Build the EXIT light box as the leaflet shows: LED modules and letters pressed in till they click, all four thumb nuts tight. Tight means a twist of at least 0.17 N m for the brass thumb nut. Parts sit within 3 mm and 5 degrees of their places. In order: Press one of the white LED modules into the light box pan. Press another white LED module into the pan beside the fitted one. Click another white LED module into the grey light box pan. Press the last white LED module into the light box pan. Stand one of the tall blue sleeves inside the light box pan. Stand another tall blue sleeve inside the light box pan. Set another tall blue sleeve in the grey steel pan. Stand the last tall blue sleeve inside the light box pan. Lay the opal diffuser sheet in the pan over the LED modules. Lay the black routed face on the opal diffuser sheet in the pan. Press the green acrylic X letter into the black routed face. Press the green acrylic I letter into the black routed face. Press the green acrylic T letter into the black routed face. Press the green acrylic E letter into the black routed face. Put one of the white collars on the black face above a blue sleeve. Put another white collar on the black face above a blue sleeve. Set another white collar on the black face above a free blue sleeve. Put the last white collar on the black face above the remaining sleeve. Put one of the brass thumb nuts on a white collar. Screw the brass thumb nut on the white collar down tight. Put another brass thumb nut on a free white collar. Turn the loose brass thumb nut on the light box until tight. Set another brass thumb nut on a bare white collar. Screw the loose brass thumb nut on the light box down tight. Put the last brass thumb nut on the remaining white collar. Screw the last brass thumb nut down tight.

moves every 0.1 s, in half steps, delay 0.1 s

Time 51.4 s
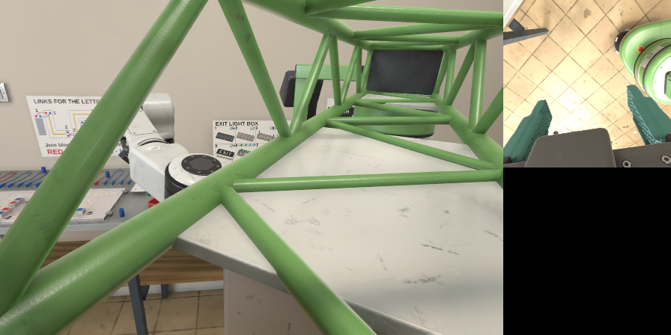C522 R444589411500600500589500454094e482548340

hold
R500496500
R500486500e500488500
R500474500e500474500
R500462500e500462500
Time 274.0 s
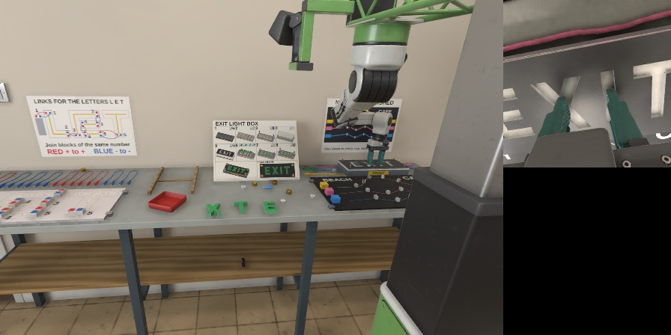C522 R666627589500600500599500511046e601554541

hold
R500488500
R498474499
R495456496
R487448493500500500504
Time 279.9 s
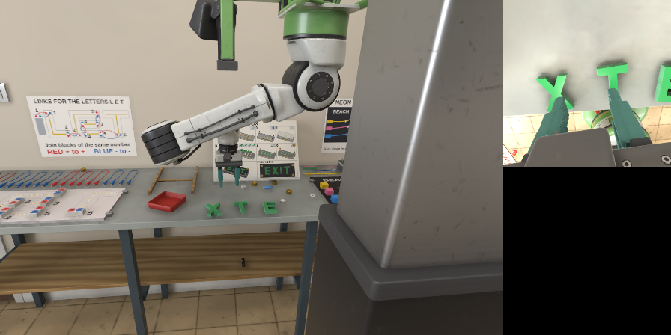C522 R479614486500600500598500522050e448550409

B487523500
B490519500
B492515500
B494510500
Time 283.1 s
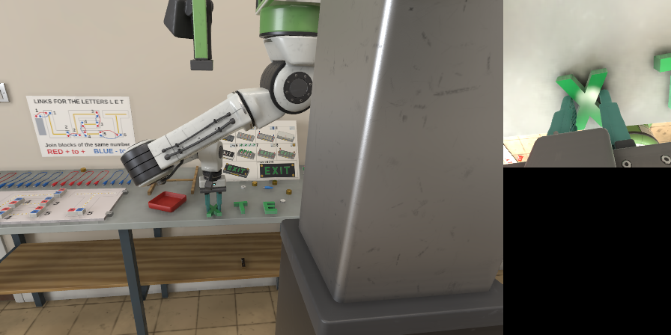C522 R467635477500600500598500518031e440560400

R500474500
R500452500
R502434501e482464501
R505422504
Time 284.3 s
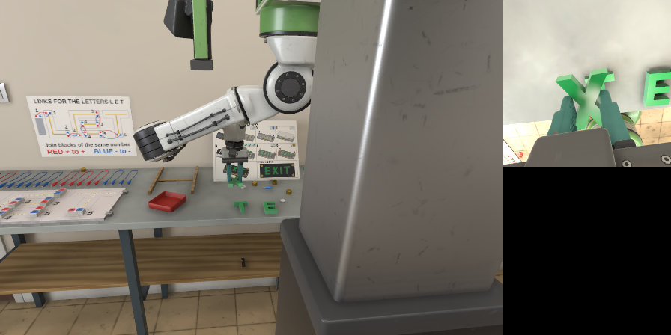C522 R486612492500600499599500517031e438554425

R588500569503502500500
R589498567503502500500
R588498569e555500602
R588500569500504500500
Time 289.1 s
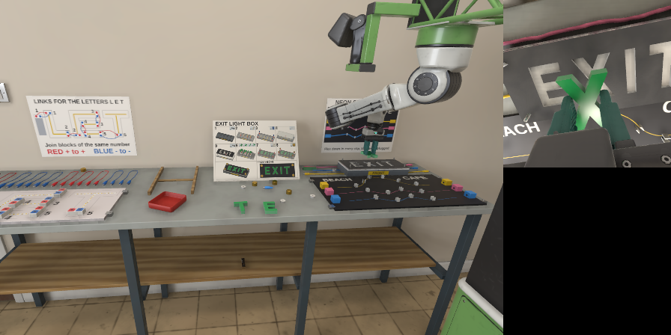C522 R657612587500600500599500511031e593554534

R498498499501500498500
hold
hold
hold
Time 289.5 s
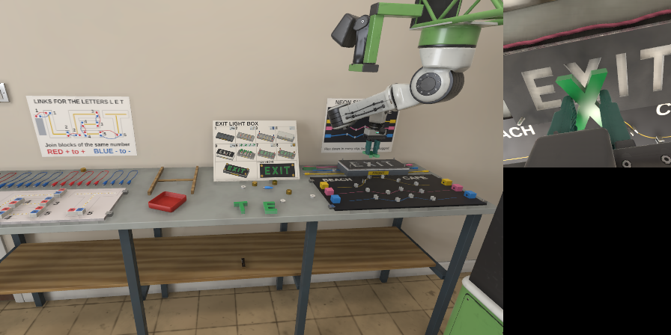C522 R659612588500600500599500511031e596554535

hold
hold
R500506500
R498514499
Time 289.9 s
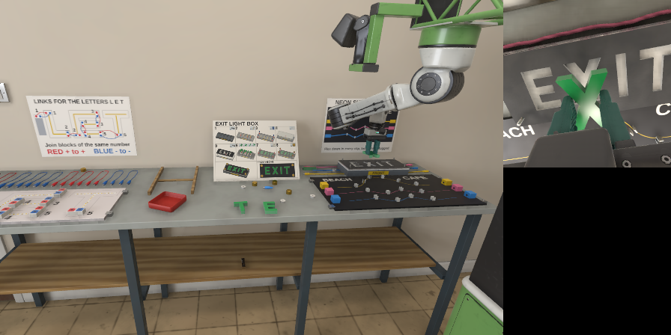C522 R659612588500600500599500511031e596554535

R498524499
R497530500
R498528499
R498520499
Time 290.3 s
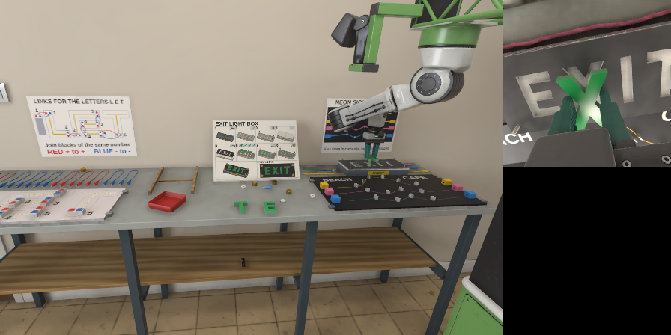C522 R659618588500600500599500511031e596556534

R500510500
hold
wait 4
R503498500
R504498501
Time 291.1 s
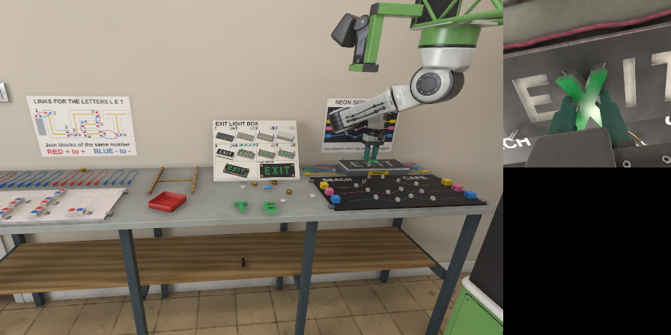C522 R659620588500600500599500511031e597558533

hold
hold
hold
R498504499
R498512499
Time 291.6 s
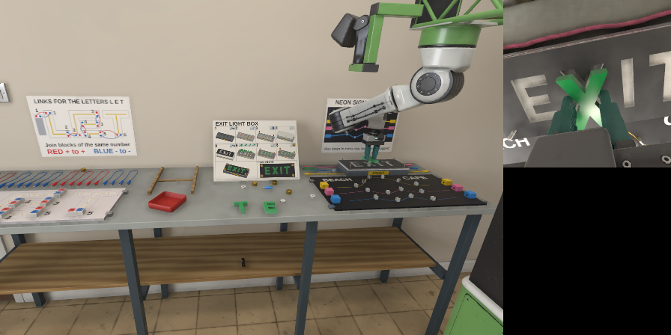C522 R659620588500600500599500511031e597558534

R500516500
R500518500
R500518500
R498516499
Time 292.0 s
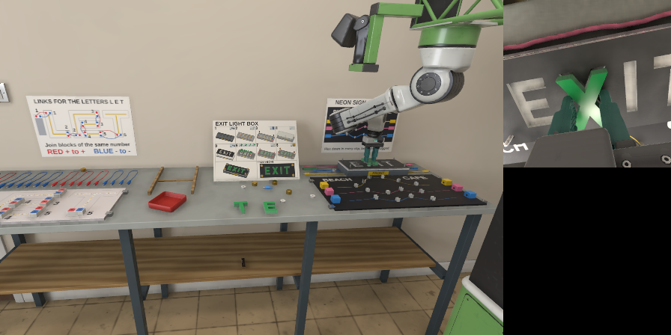C522 R659623588500600500599500511031e597559533

R500514500
R500516500
R500520500
R498522499
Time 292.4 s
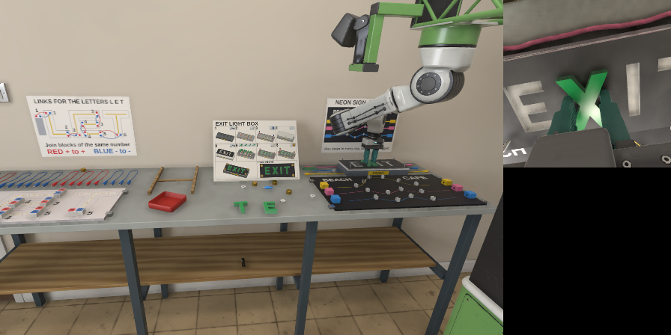C522 R659625588501600500599499511031e598560533

hold
R498520499
R498512499
R498504499e498494503
R498502499e498494503
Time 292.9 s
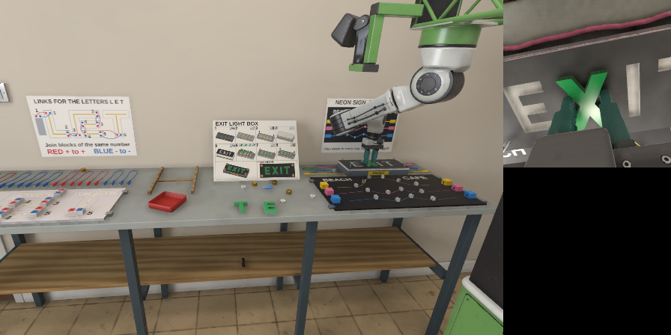C522 R659625588500600500599500511031e598560533

hold
hold
R500500500
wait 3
R500500500500500500510
R500500500500500500509
hold
hold
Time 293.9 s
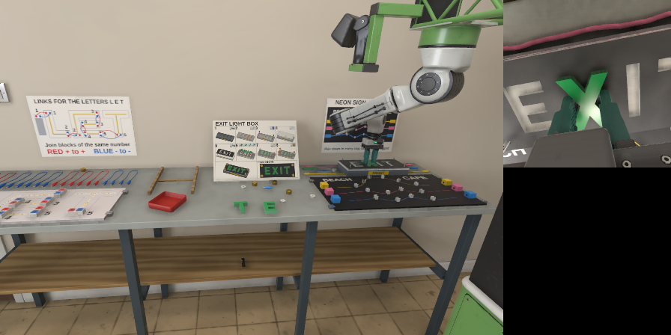C522 R659625588500600500599500511031e598559533

hold
hold
R500498500
R500492500
R500482500
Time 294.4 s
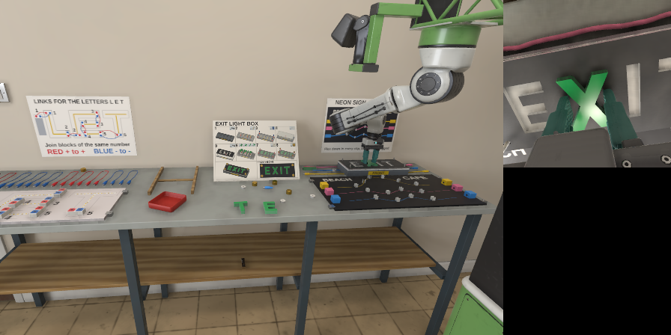C522 R659625588500600500599500511040e598559533

R496466499502498501500
R487452501502492501510
R467454501502480501500
R444466502502468501500
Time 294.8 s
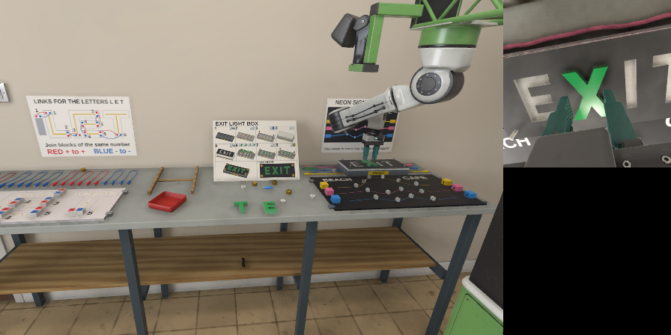C522 R658618589500600501599500513040e596557533

R422482502504454501500e452496470
R406494503506444502500
R398500505505440504500
R398502505505440504500
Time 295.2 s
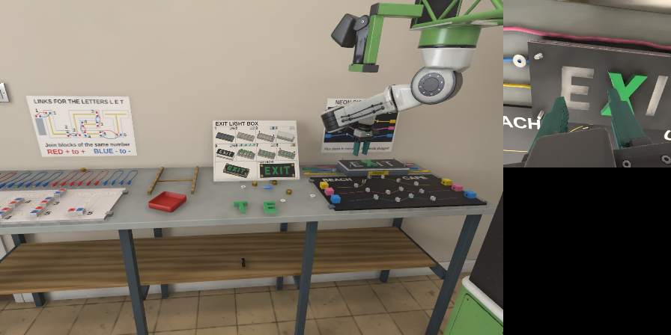C522 R642614589498600504590500544050e586556527

R398502505506438505500e461504459
R396500504505438506500e464500464
R394500502503440507500e469498468
R397502502503440507500e475500470
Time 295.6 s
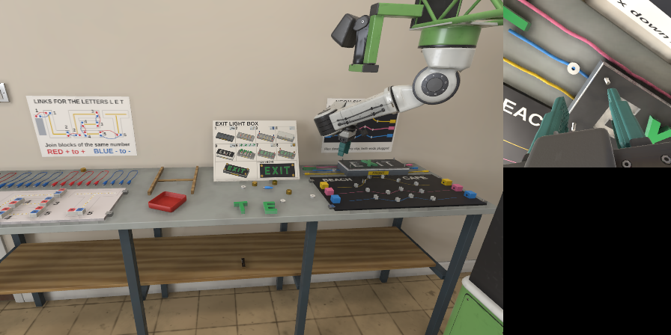C522 R620614590493600506561500579050e578558518

R397500502503438507500e479498475
R397500502503438507500e482498480
R403500501503444507500e486496485
R411500500501448506500e490494490
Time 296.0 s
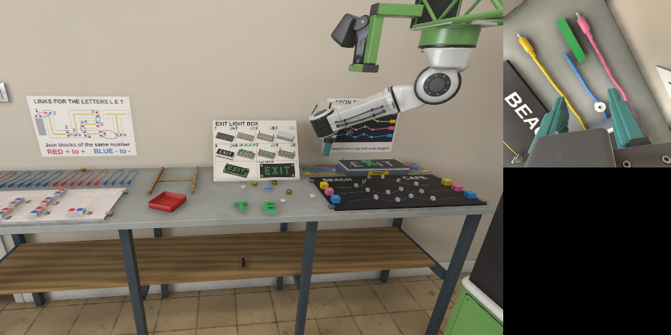C522 R598615590487599502520500598050e573558513

R433500501501460506500e492494497
R454500502499474504500
R477500501500488503500
hold
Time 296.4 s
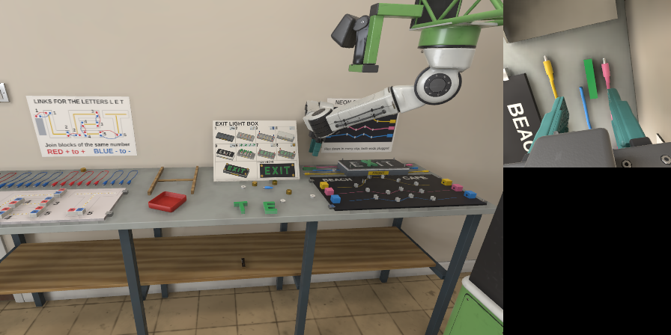C522 R583615590483599498489500599050e572556511

hold
R503498500500500500500
hold
R500500500500500500476
R500508500
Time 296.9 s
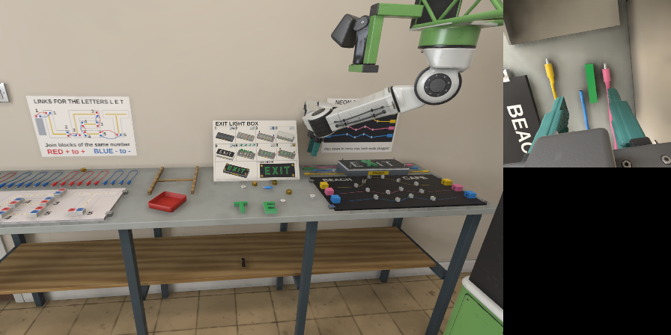C522 R582615590483598498487500599050e571556511

R500520503500502500500
R499540504500506500500
R499558504498506499500
R499562504498506499500
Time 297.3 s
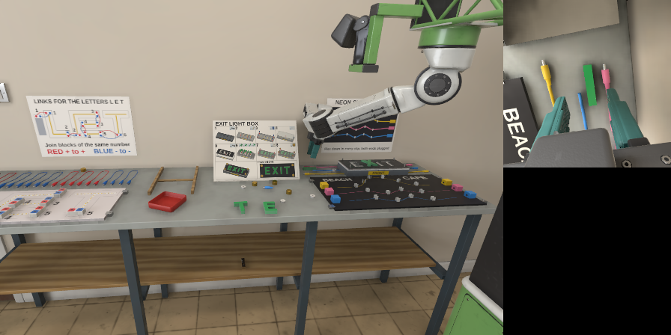C522 R582619591483598498489500599043e573558512

R500558503500506500500
R500546503e510510503
R500534500
R499518502
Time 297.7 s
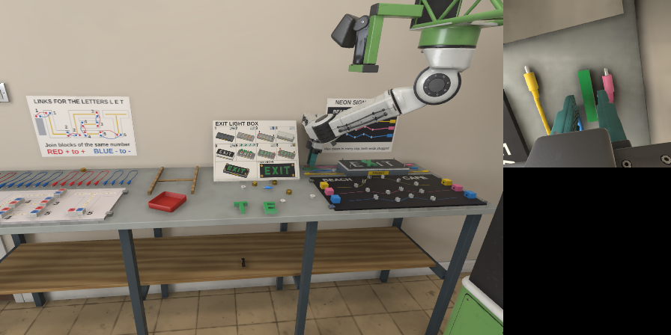C522 R582632592483599498493501600026e576562512

R500512500
R500506500
hold
hold
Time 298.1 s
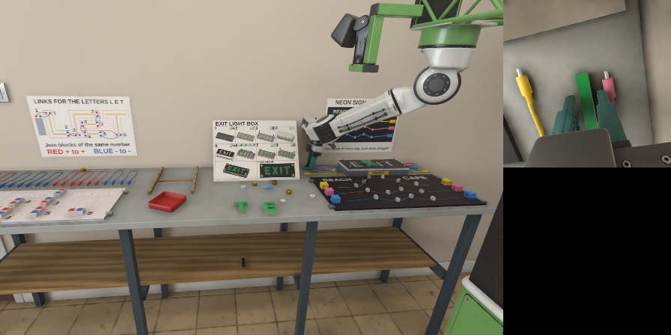C522 R582635592483599498493501600026e577563512

R501498498500500500474
hold
hold
hold
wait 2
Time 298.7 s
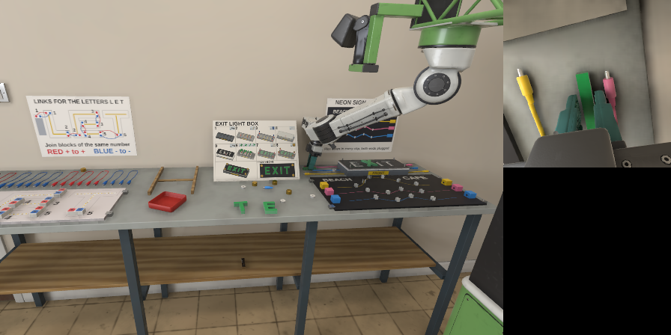C522 R582635592483599498493501600015e577563512

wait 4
R500500500
hold
hold
R500488500
R500474500
R497452500
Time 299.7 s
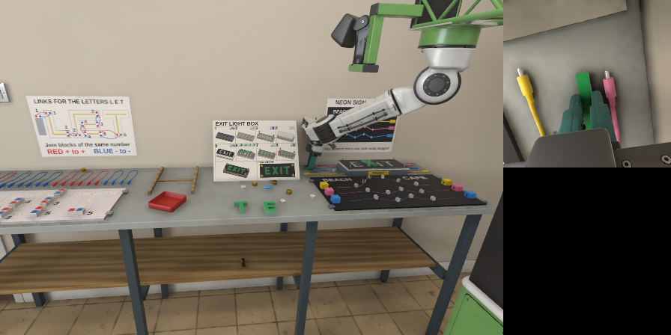C522 R582634592483599498493501600013e577563512

R498434499
R504422501499502502500
R514424501499506502500e483466507
R536438499500516500500e487472508
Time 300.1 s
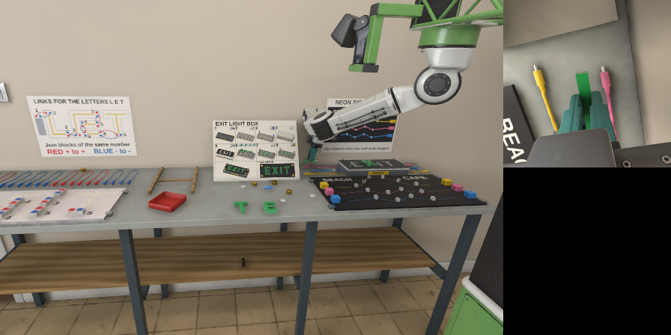C522 R582621592483598498494501600013e574559512

R558456498498528499500
R583478498498540499500
R600492498500548500500
R610498495500552500500e519502521
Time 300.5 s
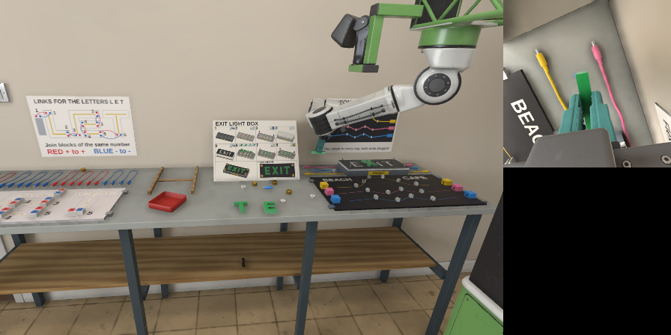C522 R593611592483598501513501599013e573555514

R613500498500554500500e523498526
R613500498500554500500e528498530
R611500497498554499500e533500533
R611500497498554499500e535498537
